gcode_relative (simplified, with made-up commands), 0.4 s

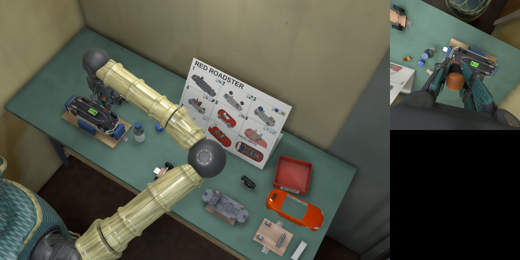R 613 10 1010, 0 3 -100, -2 100 3, 28. Camera -39 -687 2355, 45 22 -87, 47 -88 1

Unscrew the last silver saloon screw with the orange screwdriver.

G91 G1 X0.5 Y0.4 Z3.0 A-0.1 B0.0 C-44.4 S19.3
